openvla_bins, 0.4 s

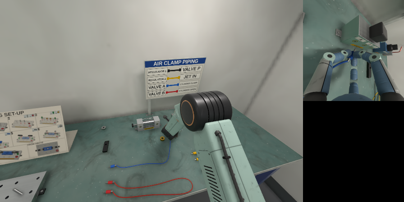R 193 177 862, 36 4 93, 90 -27 -34, 7, tips 0 -14 146, 6 4 143, -11 8 146. Base. Head -13 33. Camera 1528, 0 -83 -55

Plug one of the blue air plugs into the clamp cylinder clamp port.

113 125 111 129 118 121 0 128 128 128 128 128 128 128 128 128 128 128 128 128 128
